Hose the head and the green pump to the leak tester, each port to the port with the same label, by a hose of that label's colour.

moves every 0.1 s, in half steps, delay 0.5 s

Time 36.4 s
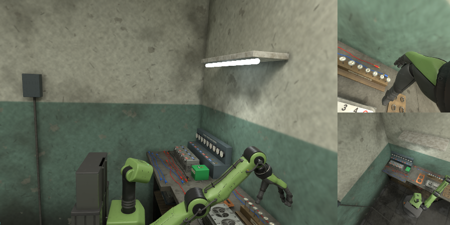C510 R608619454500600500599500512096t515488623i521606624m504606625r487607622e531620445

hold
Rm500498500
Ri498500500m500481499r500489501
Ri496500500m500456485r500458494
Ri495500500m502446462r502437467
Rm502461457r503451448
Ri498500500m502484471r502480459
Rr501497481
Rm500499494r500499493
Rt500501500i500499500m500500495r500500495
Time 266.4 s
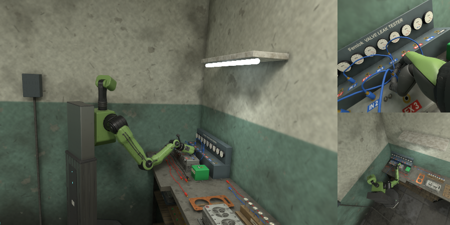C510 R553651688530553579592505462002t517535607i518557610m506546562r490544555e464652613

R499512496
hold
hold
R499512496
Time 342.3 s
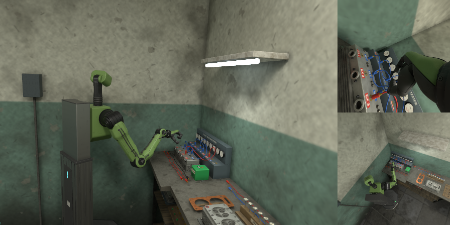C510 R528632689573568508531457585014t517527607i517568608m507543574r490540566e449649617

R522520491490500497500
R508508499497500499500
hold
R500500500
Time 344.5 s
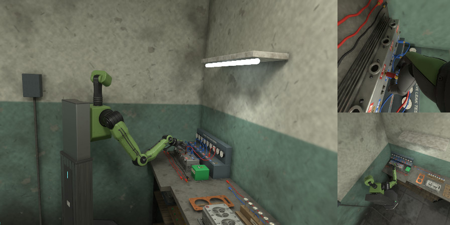C510 R543650683583555486517500599007t517531607i518563608m507543574r490540566e453647616

Rt503520487i504481486m500500497r500500497
Rt504527482i506476481m500500497
Rt504526483m500500497r500500497
Ri506475481m500500497r500500497
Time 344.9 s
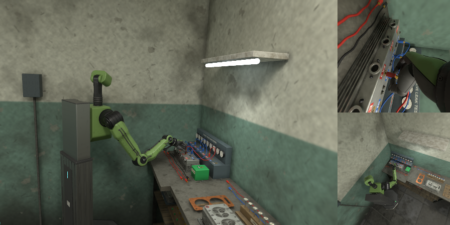C510 R542650683583554486517500599003t517532607i518558609m507543574r490540566e453647616

Rm500500497
R500500500t504525482i506474480m500500497r500500497
hold
Rm500500497r500501497
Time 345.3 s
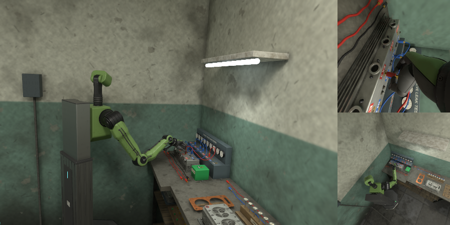C510 R543650683583555486517500599000t518535605i519558607m507543571r490540563e453647616

R500502500
R500504500
R500510500504500499500i506474479m500501498r500501499
R499514498506500500500
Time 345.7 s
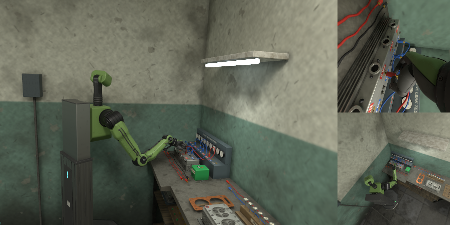C510 R543650683583554486517500599000t517536605i518558608m507544567r490540560e453647616

R499520496508502499500
R500524496510502498500m500501499r500501499
R500530496511500500500
R502534495511500500500
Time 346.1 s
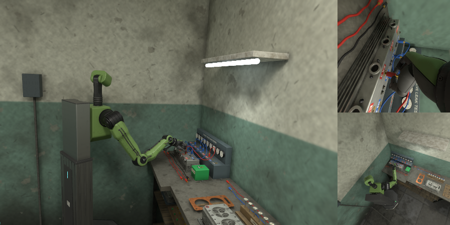C510 R543650683583554487516499599000t517536605i518558608m507544564r490541557e453647616

R504538494509500501500
R506540493507502502500
R504540494508500503500
R502540493510500503500
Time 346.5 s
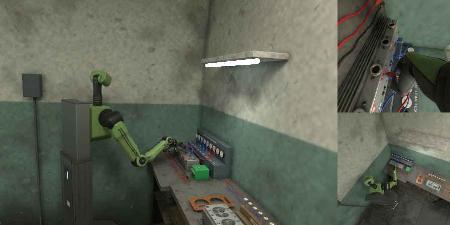C510 R542651683584553490517491598000t515536605i518558608m507545563r490543556e451648613

R500532494507500502500
R502532493499500503500t509525482i507472479
R505532496487500505500
R509534496479500506500
